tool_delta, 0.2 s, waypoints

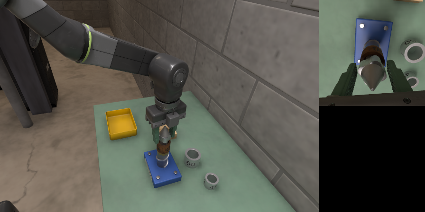R 35 427 415, 0 100 0, 87 0 49, 48. Camera 600, 3 60 80, 100 -5 0

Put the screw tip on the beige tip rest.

R500500500500500502460
